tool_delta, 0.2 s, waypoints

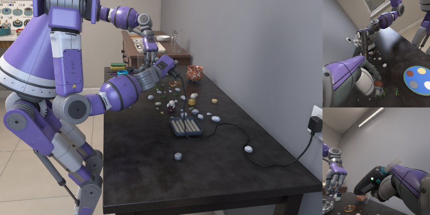R 30 334 1217, 17 48 86, 58 -75 30, 0, tips 17 37 123, 21 48 124, 4 43 123, -12 67 121. L -54 373 1421, -1 100 1, -37 -1 93, 17, tips 16 -24 124, 24 -54 125, 6 -57 125, -10 -43 55. Base. Camera 506, 1 39 92, 100 -3 0

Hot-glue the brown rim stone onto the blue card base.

R458495467501500516500t500509497i499494497m500500500r500501500 L486478507500499482485t500488498i499505498m500507497r500500500 B500500500
